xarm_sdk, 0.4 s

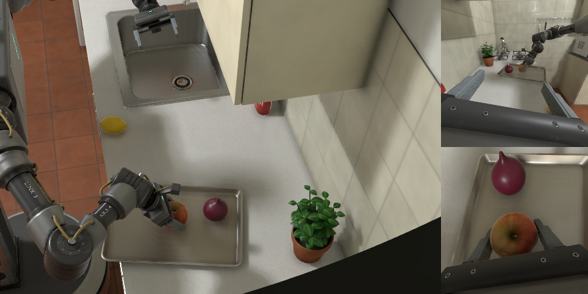R 507 -381 40, 57 5 -82, 9 -100 0, 73. L 554 147 245, 3 -100 -7, -97 -1 -24, 110. Camera 323 -1359 1510, 19 62 -76, 97 -24 5
right.set_servo_cartesian([506.9, -380.6, 40.2, -180.0, -34.7, 5.0])
right.set_gripper_position(566)
left.set_servo_cartesian([554.0, 147.1, 245.3, -106.2, -75.5, -162.6])
left.set_gripper_position(850)

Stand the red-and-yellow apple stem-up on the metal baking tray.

right.set_servo_cartesian([503.2, -381.2, 30.1, -180.0, -34.7, 4.7])
right.set_gripper_position(512)
left.set_servo_cartesian([554.0, 147.5, 245.3, -106.1, -75.5, -162.7])
